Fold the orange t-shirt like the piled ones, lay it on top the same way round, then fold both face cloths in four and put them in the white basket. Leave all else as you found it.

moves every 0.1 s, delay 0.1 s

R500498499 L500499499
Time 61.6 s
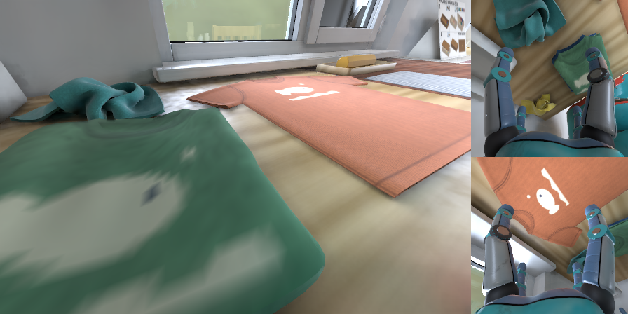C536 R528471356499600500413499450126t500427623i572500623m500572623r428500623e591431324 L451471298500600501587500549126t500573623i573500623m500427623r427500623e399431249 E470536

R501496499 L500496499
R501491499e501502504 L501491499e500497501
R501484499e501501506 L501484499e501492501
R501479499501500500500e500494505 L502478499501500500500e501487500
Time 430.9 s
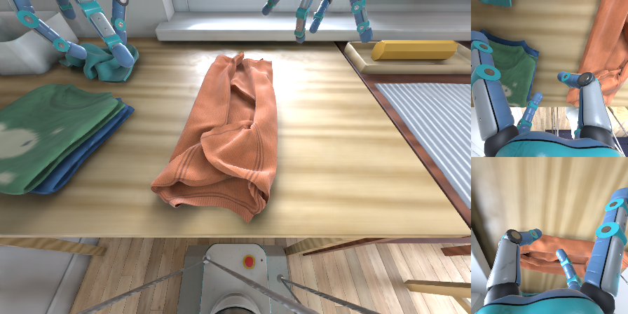C556 R535532344500600500435500424037t500475623i596500609m500525624r404500608e591478298 L455525314500600500572500570039t500526623i596500609m500474623r407500612e387457292 E500556

B506500510
B515500525
B520501535
L499500500 B519501532
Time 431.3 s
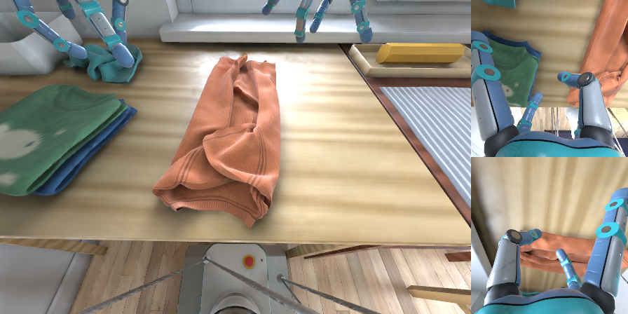C556 R535532344500600500435500424037t500475623i596500609m500525624r404500609e591479299 L455525314500600500572499570039t500526623i596500609m500474623r407500612e387457292 E500556

B510503514
hold
hold
L500498500
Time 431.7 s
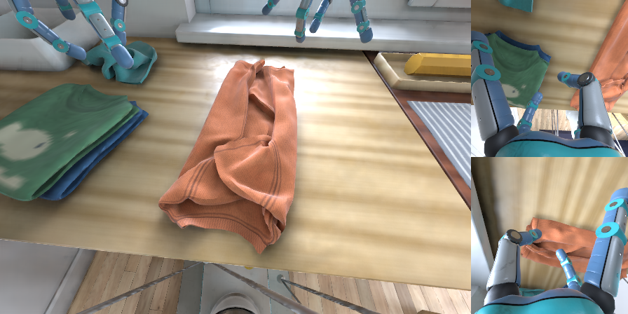C556 R535532343500600500435500424037t500475623i596500609m500525624r404500608e591478298 L455525314500600500572500570039t500526623i596500609m500474623r407500612e387457291 E500556

hold
hold
hold
hold
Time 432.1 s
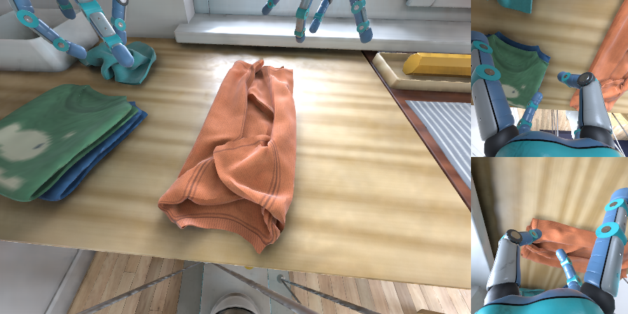C556 R535532344500600500435500424037t500475623i596500609m500525624r404500608e591478298 L455525314500600500572500570039t500526623i596500609m500474623r407500612e387457291 E500556

hold
hold
R499498500500499500500 L496498498500502500500 B500500500
R497499500500498500500 L491498497500505500500t500499500m500501500
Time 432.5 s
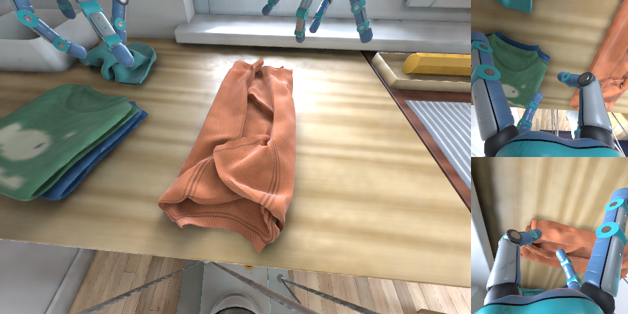C556 R535532344500600500435500424037t500475623i596500609m500525624r404500608e591478298 L455525314500600500572500570039t500526623i596500609m500474623r407500612e387457292 E500556

R496499501500496500500 L486499496500508500500
R495500503500495500500 L483500494500510500500m500502500
R494500503500494500500 L478500493500513500500m500501500
R493501503501494500500 L474500492500514500500t500499500m500502500
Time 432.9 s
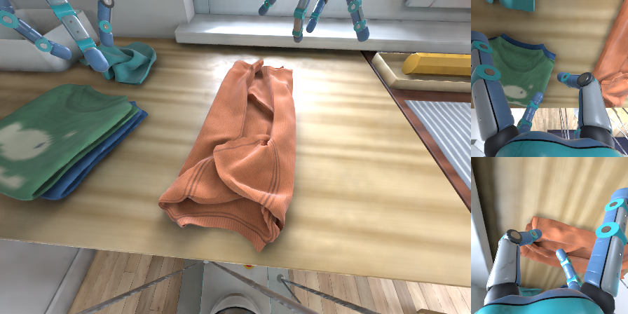C556 R533533345500600500439500421037t500475623i596500609m500525624r404500608e589478299 L449525313500600500579500562037t500525623i596500609m500475623r407500612e383456288 E500556

R492501504501494500500 L473501491500515500500m500501500
R492502504500493500500 L472501491500515500500
R493502504500493500500 L472502491500515500500
R492502504500493500500 L471502490500515500500t500499500m500501500
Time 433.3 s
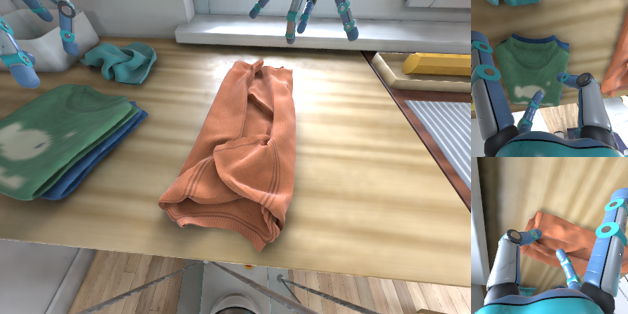C556 R530534347500600500447500415037t500475623i596500609m500525624r404500608e586479300 L438526310500600500590500543035t500524623i596500609m500477623r407500612e374455280 E500556

R492502504500493500500 L471503489500515500500
R492503504500493500500 L471503489500514500500
R493504504501494500500 L470504490500514500500t500499500
R493504504501494500500t500499500m500501500 L470504489500514500500m500501500
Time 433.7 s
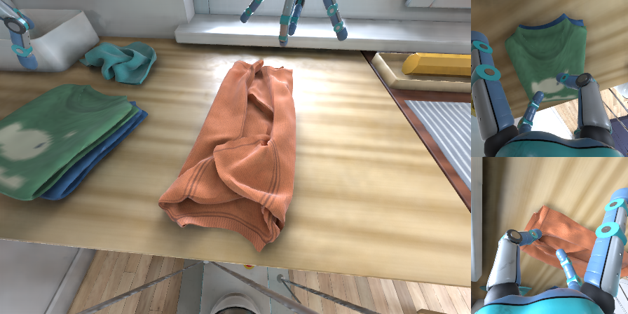C556 R527536349500600499456499410037t500475623i596500609m500525624r404500608e581479301 L425528306500600500598500522033t500523623i596500609m500477623r407500612e365454270 E500556

R492504504500494500500 L469505488500514500500
R492504504500494500500 L468507488500513500500
R491505504500494500500 L468509488500513500500t500499500
R492505505500495500500 L468510487500513500500m500501500
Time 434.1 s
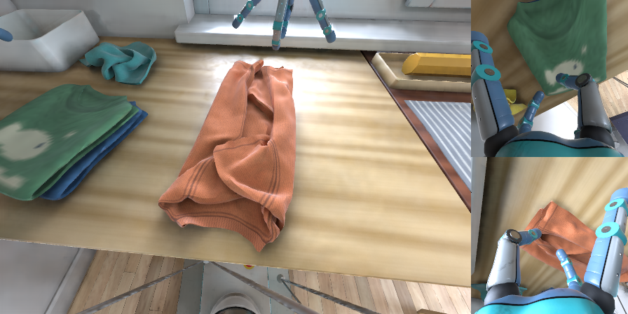C556 R523538351500600500465500406038t500474623i596500609m500526624r404500608e576480301 L411531302500600500600500501031t500523623i596500609m500478623r407500612e359452258 E500556

R492506505501495500500 L467512486500512500500t500499500r498500498
R492507504501495500500 L466513486500512500500r496500497
R493507504500495500500 L469513487500511500500t500499500
R494505504500496500500 L474511489500510500500r497500497
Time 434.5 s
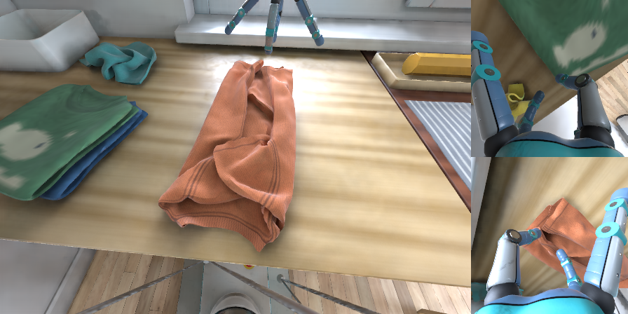C556 R520541353500600500472500404038t500474623i596500609m500526624r404500608e570481301 L397536296500600500598500482030t500522623i596500609m500479623r408500612e355450247 E500556

R495504503500497500500 L480508491500508500500r497500497
R496503501501497500500 L486506493500505500500r497500497
R498501500 L492503496r498500498
R500499500500500500500
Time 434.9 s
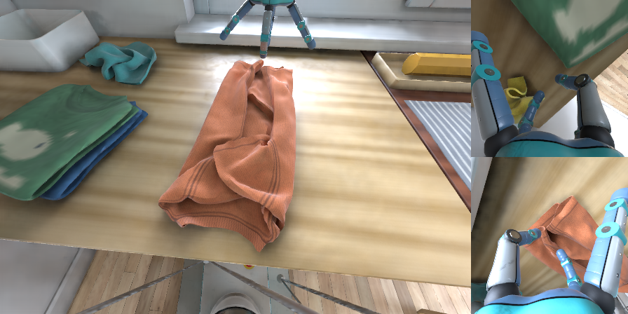C556 R517544355500600500477500403038t500474623i596500609m500526624r404500608e565481301 L388541292500600500596500471029t500521623i596500609m500479623r407500611e354449241 E500556

hold
R500498499 Lr498500498
Lr498500498
L500500499r498500498
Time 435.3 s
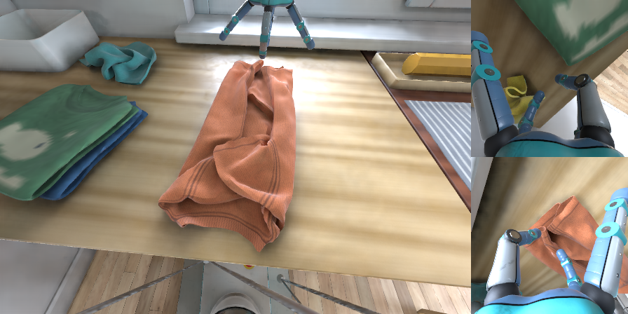C556 R517544355500600500477500403038t500474623i596500609m500526624r404500608e565481301 L387541292500600500596500470029t500521623i596500609m500479623r408500612e354449241 E500556

L500502500r498500498
L500504500500501500500
L501505500
L501506500
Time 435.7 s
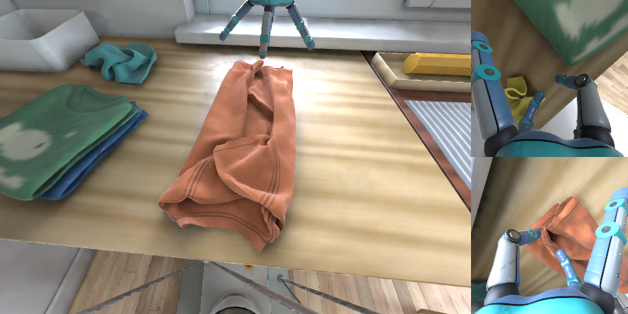C556 R517544355500600500477500403038t500474623i596500609m500526624r404500608e565481301 L387542292500600500595500470029t500521623i596500609m500479623r410500614e354449241 E500556

L501507501r496500497
L501508501e501502507
L501508500
L501508500501500500500r497500497
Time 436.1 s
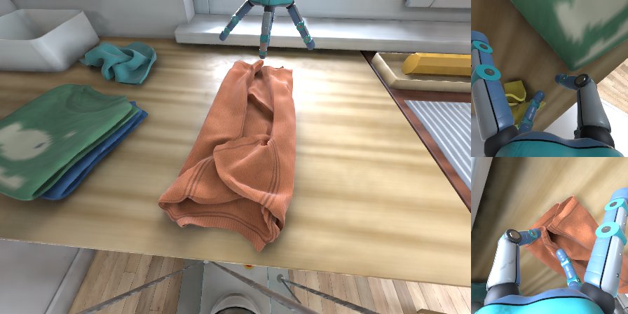C556 R517544355500600500477500403038t500474623i596500609m500526624r404500608e565482301 L387546293500600500595500470029t500521623i596500609m500479623r408500612e354451244 E500556

L501508499r497500497
L502508499r497500497
L504508499
L506505498
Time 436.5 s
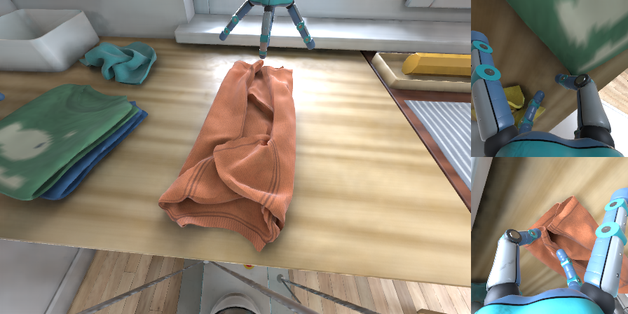C556 R517544355500600500477500403038t500474623i596500609m500526624r404500608e565481301 L388550293500600500595500470029t500521623i596500609m500479623r407500612e355453246 E500556

L507501497
L508499497
L509499497
L509499497t500501500
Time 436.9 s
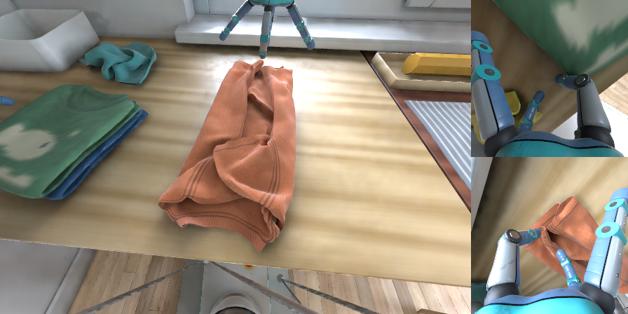C556 R517544355500600500477500403038t500474623i596500609m500526624r404500608e565481301 L391552292500600500595500470028t500520623i596500609m500479623r407500611e355454247 E500556

L507499498
L505499498
L504498498
hold
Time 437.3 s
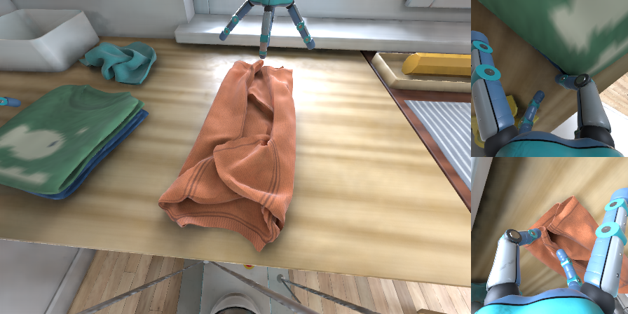C556 R517544355500600500477500403038t500474623i596500609m500526624r404500608e565481301 L394552292500600500595500470029t500521623i596500609m500479623r407500611e355455248 E500556

hold
hold
R499501498 L496494501500499500500
R499504496499500500500 L493489503500498500500t500501500m500499500
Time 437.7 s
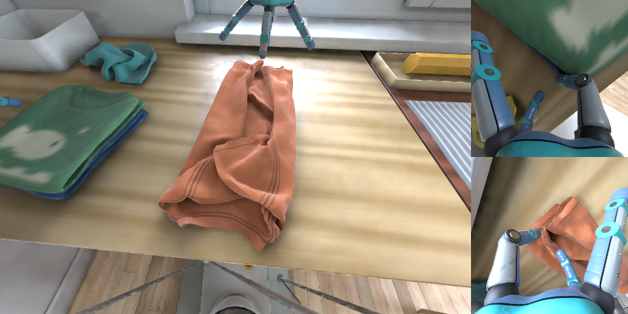C556 R517544355500600500477500403038t500474623i596500609m500526624r404500608e565481301 L394551291500600500595500470029t500521623i596500609m500479623r407500611e355455248 E500556

R499506494 L493484505500496500500
R499506495 L495480507500494500500t500501500
R500506496 L501477509500490500500m500499500
R499505496 L509475511500486500500t500501500m500499500
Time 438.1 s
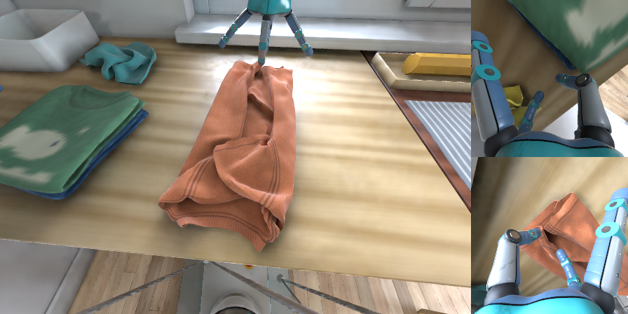C556 R517547353500600499477499403038t500474623i596500609m500526624r404500608e565483301 L392544294500600500597500477031t500522623i596500609m500478623r407500611e355452246 E500556

R499505497 L516475511500484500500
R499504497 L520476512500484501500t500501500m500499500
R500504498 L522479512499485501500
R500503498 L524482512500485500500t500501500m500499500
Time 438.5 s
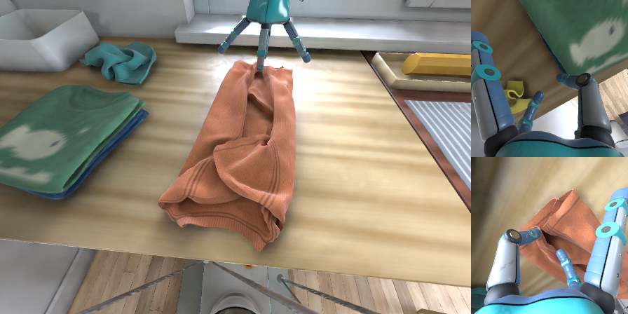C556 R516550352500600499477499403038t500474623i596500609m500526624r404500608e565485300 L399534299500600500600500500033t500523623i596500609m500477623r407500611e356450249 E500556

R500503498 L524486512500484500500
R500503499 L523489511500484500500e509500522
R500503499 L523491511500484500500
R500502499 L523492510500485500500
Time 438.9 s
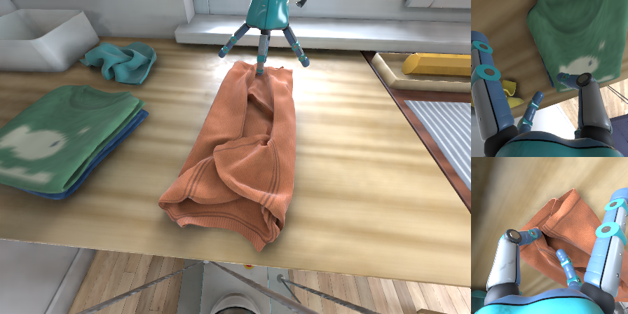C556 R517552352500600499477499403038t500474623i596500609m500526624r404500608e565486300 L409529304500600500597500524034t500524623i596500609m500477623r407500611e359451257 E500556

R500502499 L524492510500485500500
R500502499 L524492510500485500500m500499500
R500503499 L525493509500484500500
R500503499 L526494509501484500500
